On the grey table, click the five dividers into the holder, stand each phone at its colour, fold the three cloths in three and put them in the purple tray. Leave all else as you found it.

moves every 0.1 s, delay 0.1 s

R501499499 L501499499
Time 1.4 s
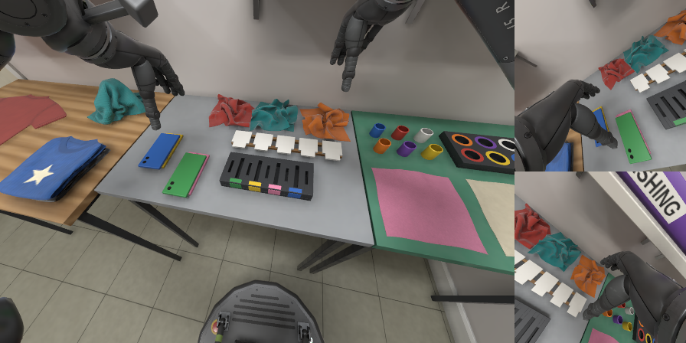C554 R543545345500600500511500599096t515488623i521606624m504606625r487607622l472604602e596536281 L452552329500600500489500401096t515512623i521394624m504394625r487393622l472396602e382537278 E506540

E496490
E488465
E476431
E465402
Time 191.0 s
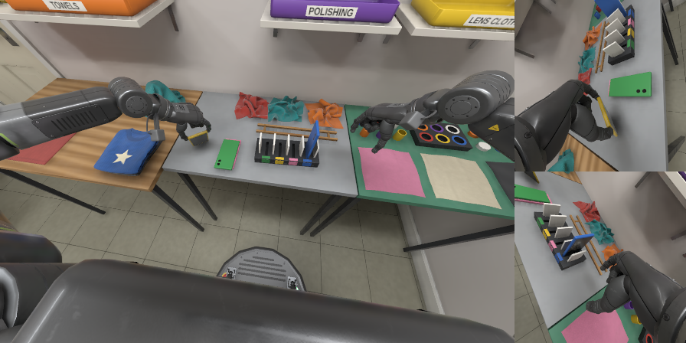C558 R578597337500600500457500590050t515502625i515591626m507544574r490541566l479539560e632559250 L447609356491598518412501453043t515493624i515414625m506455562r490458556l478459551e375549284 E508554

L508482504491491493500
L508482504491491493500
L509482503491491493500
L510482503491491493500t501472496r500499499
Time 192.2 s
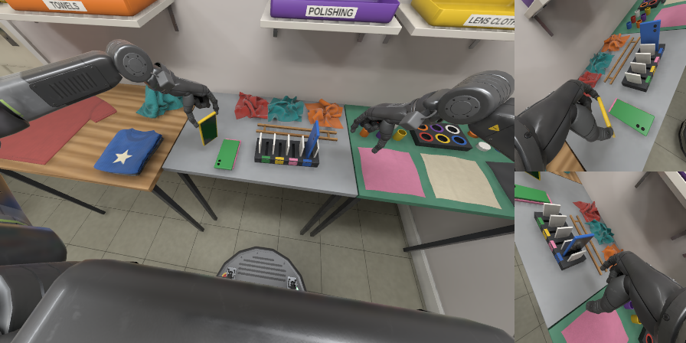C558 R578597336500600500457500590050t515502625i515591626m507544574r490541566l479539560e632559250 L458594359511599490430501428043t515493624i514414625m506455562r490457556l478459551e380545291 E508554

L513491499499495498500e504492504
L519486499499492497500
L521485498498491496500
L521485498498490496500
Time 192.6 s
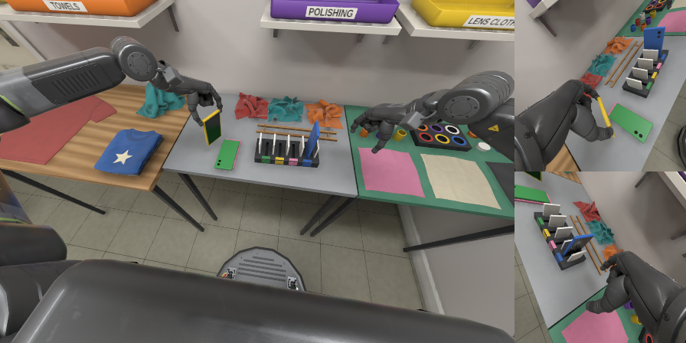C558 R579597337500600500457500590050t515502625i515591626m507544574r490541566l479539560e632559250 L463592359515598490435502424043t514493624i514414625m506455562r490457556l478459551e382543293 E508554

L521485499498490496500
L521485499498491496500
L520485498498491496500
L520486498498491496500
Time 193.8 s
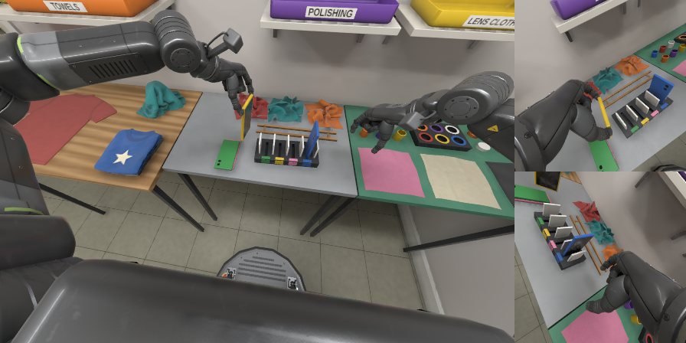C558 R578597337500600500457500590050t515502625i515591626m507544574r490541566l479539560e631559250 L494580357533594491468502405043t512492624i515414625m506455562r490457556l478459551e398534306 E508554

L524498498499494498500t503473497
L524499498499494497500e521495511
L524499498499495497500
L524498498500495498500t504472496
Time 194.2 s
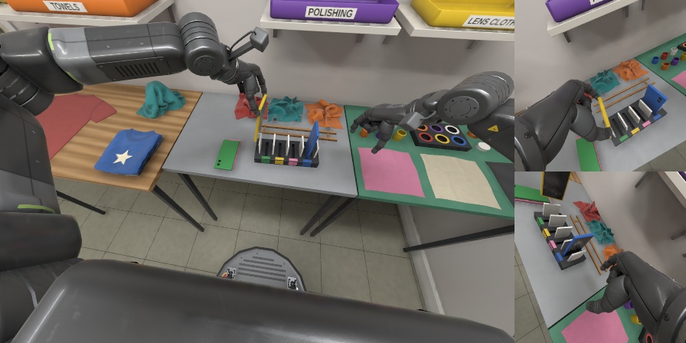C558 R578597337500600500457500590050t515502625i515591626m507544574r490541566l479539560e631559250 L504580357537593492475501403043t512493624i515414625m506455562r490457556l478459551e405533310 E508554

L524498498500495498500
L523498498499495498500
L520499498499495498500
L517499498499496498500
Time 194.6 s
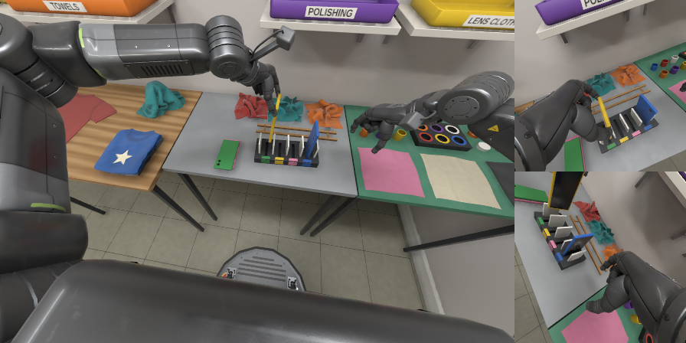C558 R578597336500600500457500590050t515502625i515591626m507544574r490541566l479539560e631559250 L514580356540591493482500402043t513493624i515414625m506455562r490457556l478459551e414532314 E508554

L513498498500497498500
L508498498500498499500e508497503
Le504497501
hold
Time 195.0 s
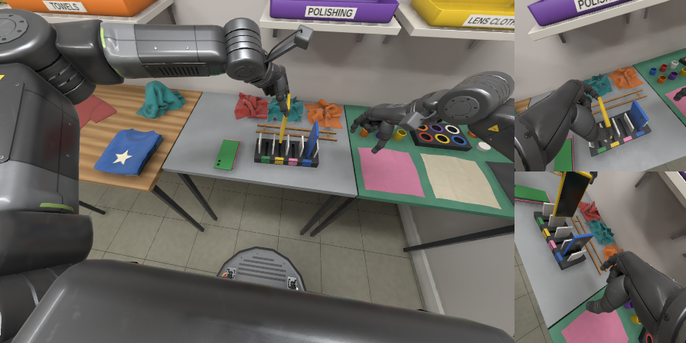C558 R578597336500600500457500590050t515502625i515591626m507544574r490541566l479539560e631559250 L521580356542591494487500401043t514492624i515414625m506455562r490457556l478459551e419532316 E508554

hold
Lt504472497
hold
L498498499
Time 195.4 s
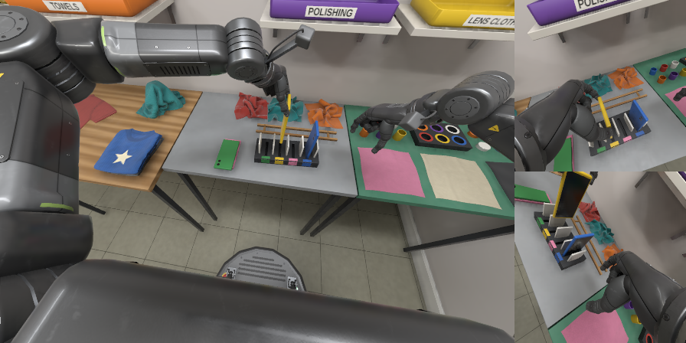C558 R578597336500600500457500590050t515502625i515591626m507544574r490541566l479539560e631559250 L521580356542591494487500401043t514493624i515414625m506455562r490457556l478459551e420532316 E508554

L497498499
hold
hold
hold
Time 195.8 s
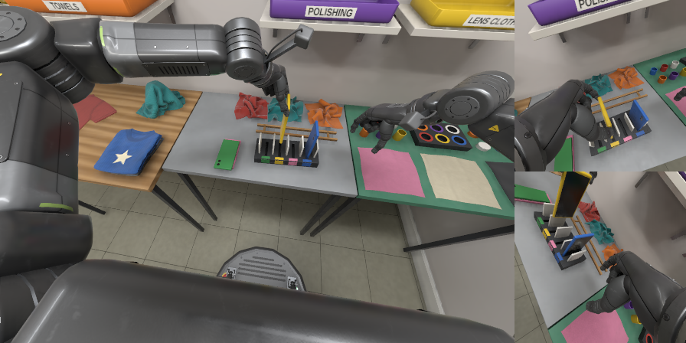C558 R578597336500600500457500590050t515502625i515591626m507544574r490541566l479539560e631559250 L520580356542591494488500401043t515493625i515414625m506455562r490457556l478459551e419532316 E508554

L499502499500500499500
L498506500
L497510500499500498500
L497511499499500497500
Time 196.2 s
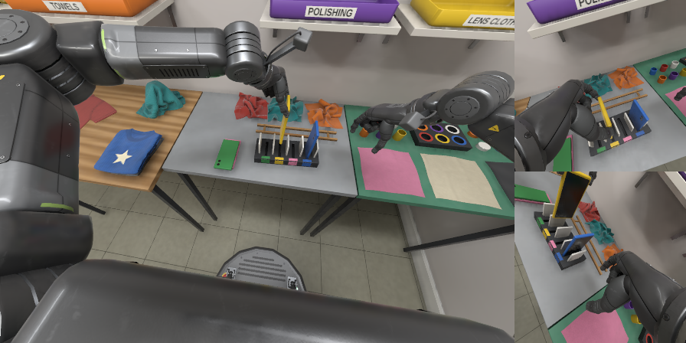C558 R578597336500600500457500590050t515502625i515591626m507544574r490541566l479539560e631559250 L520581356543590494487500401043t515493625i515414625m506455562r490457556l478459551e419533316 E508554

L497514499500500497500
L497515500500501497500
L498516500e499508501
L498515500500500499500
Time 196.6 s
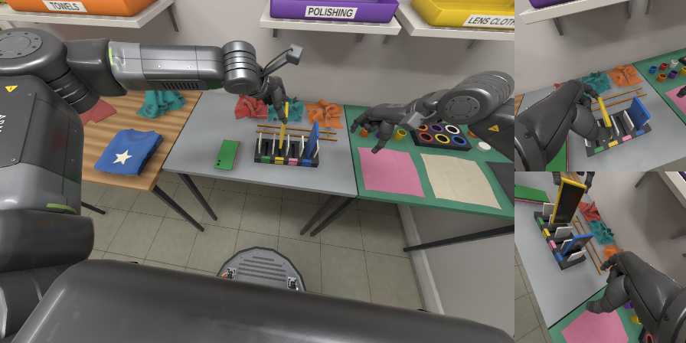C558 R578597336500600500457500590050t515502625i515591626m507544574r490541566l479539560e631560250 L520588356547588493487499401043t515493625i515414625m506455562r490457556l478459551e417538316 E508554

L499514499
L499513499
L499510498
L498507499
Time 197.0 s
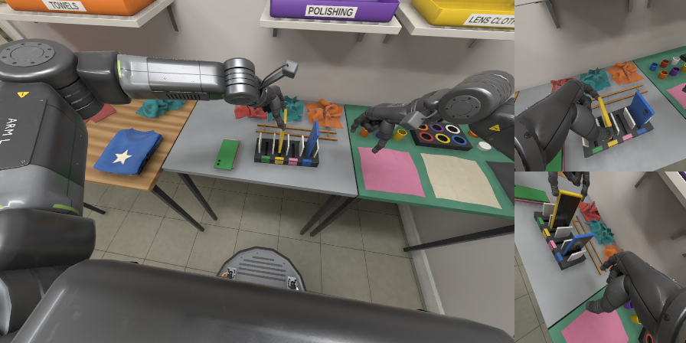C558 R578597336500600500457500590050t515502625i515591626m507544574r490541566l479539560e631559250 L520594356547588493487499401043t515493625i515414625m506455562r490457556l478459551e417541316 E508554

hold
hold
hold
L500499499t501472496
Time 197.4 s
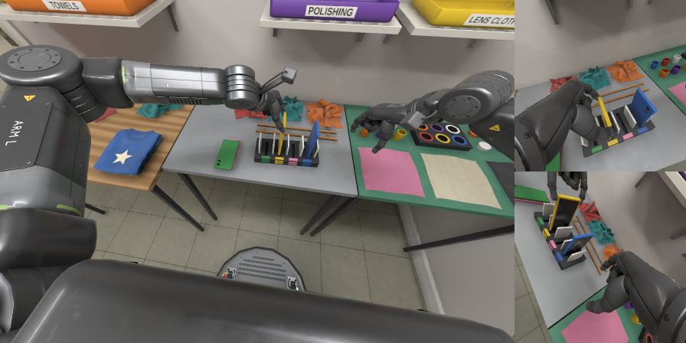C558 R578597336500600500457500590050t515502625i515591626m507544574r490541566l479539560e631559250 L519596356547588493487499401043t515493625i515414625m506455562r490457556l478459551e417542317 E508554

L501500499
L501501499
L500500500500499500500
L499500500
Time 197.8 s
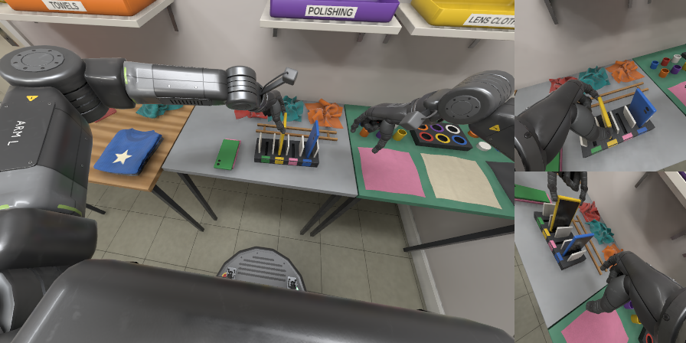C558 R578597336500600500457500590050t515502625i515591626m507544574r490541566l479539560e631559250 L520597356547588493487499401043t514493624i515414625m506455562r490457556l478459551e418543317 E508554

L499500499
L499500499
L499501499
L499501499
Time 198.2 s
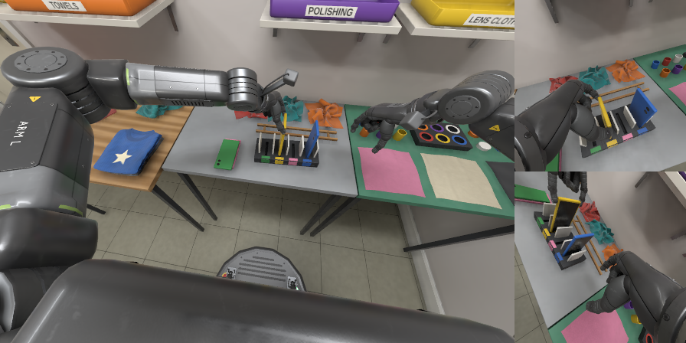C558 R578597336500600500457500590050t515502625i515591626m507544574r490541566l479539560e631559250 L520598356547588493488499401043t514493624i515414625m506455562r490457556l478459551e418543317 E508554

L498502499
hold
hold
hold
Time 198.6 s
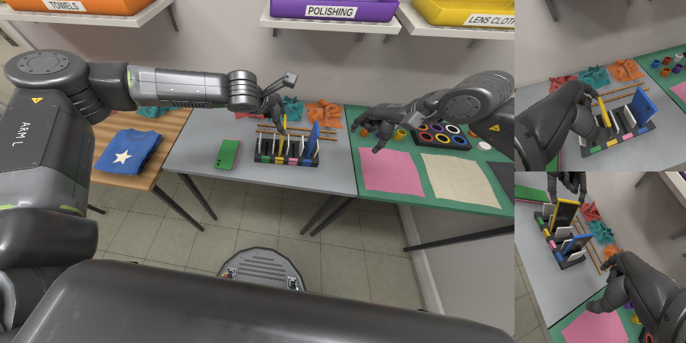C558 R578597336500600500457500590050t515502625i515591626m507544574r490541566l479539560e631559250 L520599356547588493488499401043t514493624i515414625m506455562r490457556l478459551e418544317 E508554

L499501499
L499503499
L499504499
L499504499
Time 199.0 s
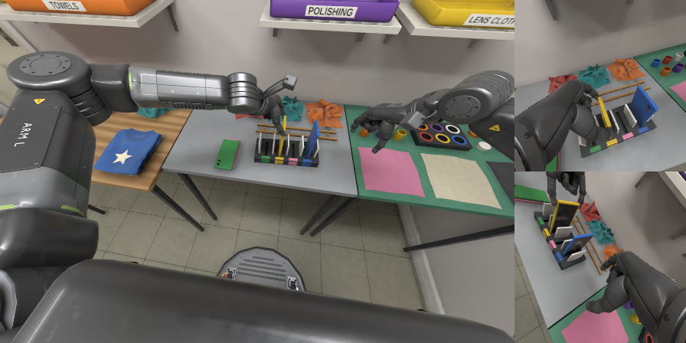C558 R578597336500600500457500590050t515502625i515591626m507544574r490541566l479539560e631559250 L520600356547588493488499401043t514493624i515414625m506455562r490457556l478459551e418545317 E508554

L499504499
L499503500
L499502500
hold
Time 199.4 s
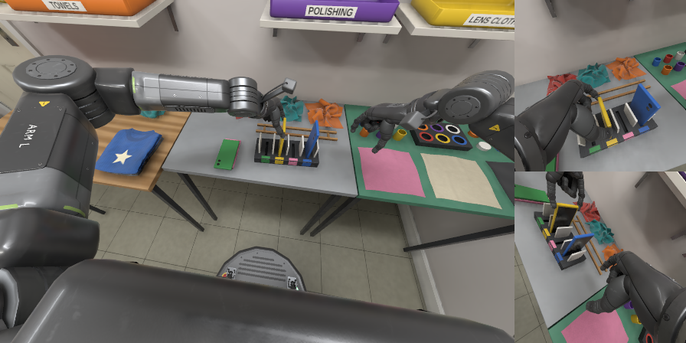C558 R578597336500600500457500590050t515502625i515591626m507544574r490541566l479539560e631559250 L520602356547588493488499401043t514493624i515414625m506455562r490457556l478459551e418546317 E508554

hold
L499499499
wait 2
Lt502486499i501514499
Lt501500500i500501500
Lt500501500i500499500
Lt499501500i500498500
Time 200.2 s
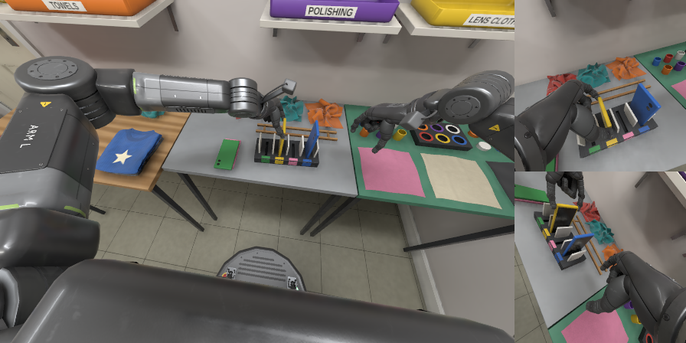C558 R578597336500600500457500590050t515502625i515591626m507544574r490541566l479539560e631559250 L520603356547588493488499401044t515494624i515413625m506455562r490457556l478459551e418547317 E508554

Lt499501500i500498500
Lt500502500i500497500
Lt500508500i500493500m500501504r500501504l500500502
Lt501506500m500502507r500501503l500501503
Lm500502508r500502507l501502506
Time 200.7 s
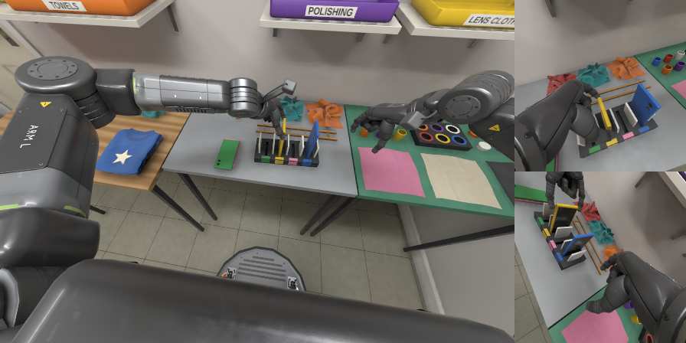C558 R578597336500600500457500590050t515502625i515591626m507544574r490541566l479539560e631559250 L520603356547588493488499401054t514500624i515407625m506456565r490458557l478459552e418547317 E508554

Lm500500506r500501504l500501503
Lm500499505
Lr500500502l500500502
L498495499
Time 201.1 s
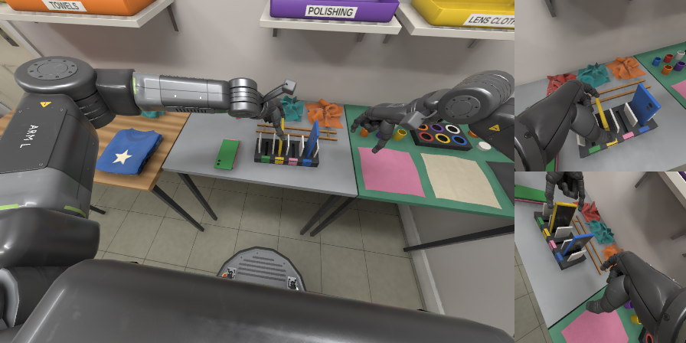C558 R578597336500600500457500590050t515502625i515591626m507544574r490541566l479539560e631559250 L520603356547588493488499401056t515502624i515405625m506457573r490459562l478460556e418547317 E508554

L498489499r500500502e499491499
L497483499r500500502l501500502e497487498
L496478499501501500500r500500502e498487498
L493478498502502502500e493486496
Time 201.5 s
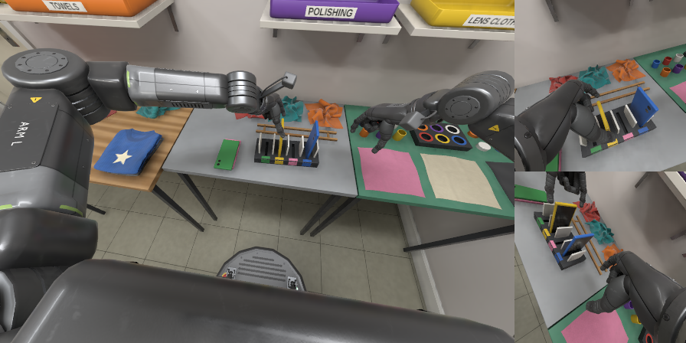C558 R578597336500600500457500590050t515502625i515591626m507544574r490541566l479539560e631559250 L520598356547588493487499401057t515502624i515405625m506457574r490459565l478460559e417544317 E508554

L487482497505504504500
L482487495507507505500
L477495494509509507500l500501500
L475498494510510507500
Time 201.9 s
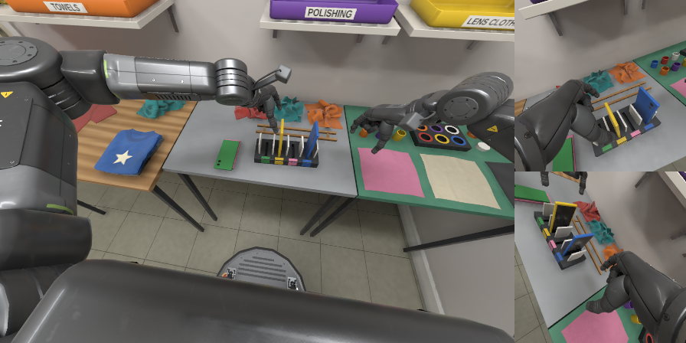C558 R578598337500600500457500590050t515502625i515591626m507544574r490541566l479539560e631560250 L514592355541591497480506402057t515502624i515405625m506457574r490459566l479460559e413539315 E508554

L474500493511510508500
L473500493511510508500
L474500493511510508500e480495487
L474500493510510508500
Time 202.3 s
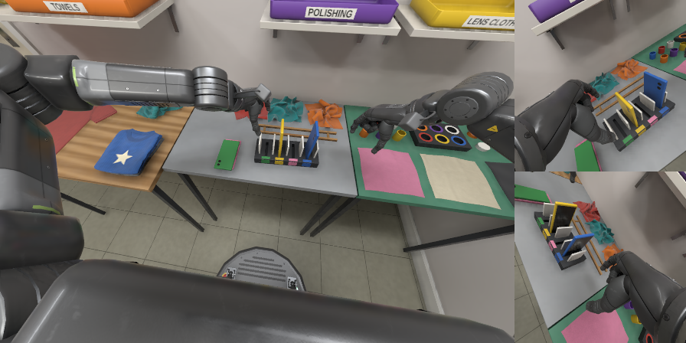C558 R578598337500600500457500590050t515502625i515591626m507544574r490541566l479539560e631560250 L502592353530595507464519409057t515502624i515405625m506457574r490459566l478461559e403538310 E508554

L474500493510510508500
L474500493511510508500
L474501493511510508500
L474501492510509508500
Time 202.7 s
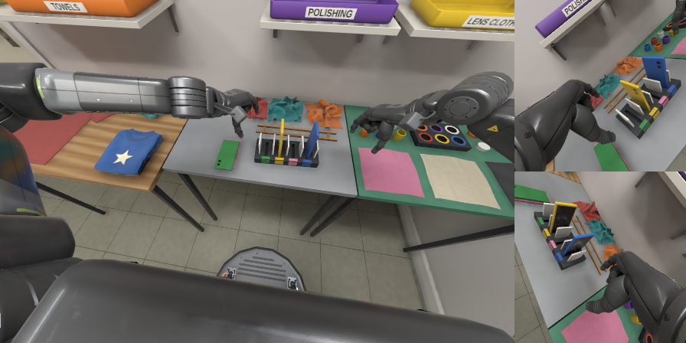C558 R578597337500600500457500590050t515502625i515591626m507544574r490541566l479539560e631560250 L491593351521596519448528419057t515502624i515405625m506457574r490459566l478461559e394537303 E508554

L474500493510509508500
L475501493511510508500e480501479
L478503492511510508500e482502481
L482506492510510508500e485505484
